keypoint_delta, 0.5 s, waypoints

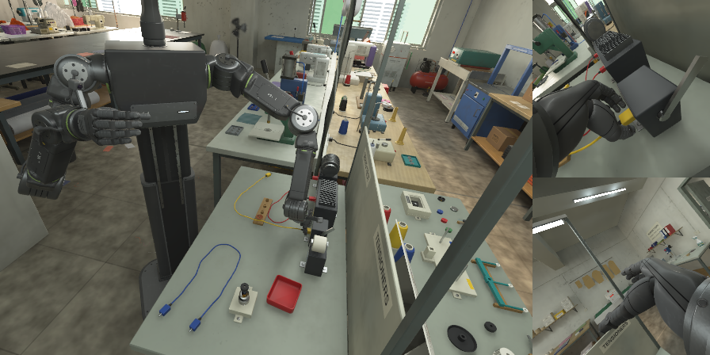R -219 204 489, 98 -2 22, 20 -33 -92, 81, tips 13 -10 103, 18 89 104, 3 90 105, -11 90 102, -24 88 86. L 218 738 790, 20 98 -2, -27 4 -96, 33, tips 13 -16 104, 17 -62 105, 4 -62 105, -11 -61 102, -23 -63 92. Base. Camera 798, 4 54 84, 100 -8 0

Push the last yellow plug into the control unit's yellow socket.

R500500500 L437465575535492504515495499t500499500i500501500m500500500r500499500l500500500 B500500500
